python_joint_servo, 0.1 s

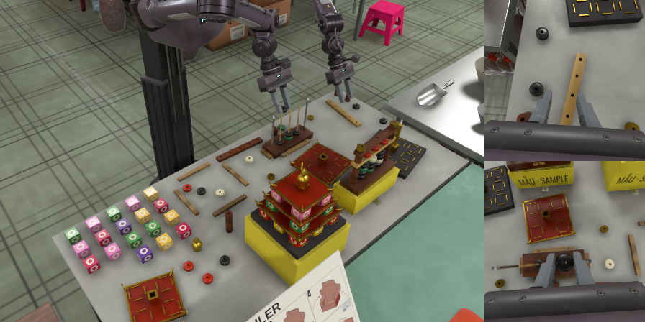R joints 112 14 -121 116 -73 -17 30, 471 -86 999, 47 -18 -87, -35 -94 0, 28. L joints 91 52 -123 94 -29 -11 -72, 587 245 886, 46 -18 -87, -35 -94 0, 38. Torso joints 793. Base. Camera 933 -1152 1812, -37 64 -67, 86 50 0
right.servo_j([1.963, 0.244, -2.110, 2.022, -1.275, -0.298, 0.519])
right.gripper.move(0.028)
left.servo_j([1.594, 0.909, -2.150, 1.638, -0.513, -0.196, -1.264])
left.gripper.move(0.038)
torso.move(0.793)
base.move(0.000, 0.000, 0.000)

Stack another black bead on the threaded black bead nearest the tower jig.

right.servo_j([1.972, 0.236, -2.122, 2.030, -1.262, -0.296, 0.529])
right.gripper.move(0.000)
left.servo_j([1.562, 0.884, -2.159, 1.490, -0.468, -0.097, -1.322])
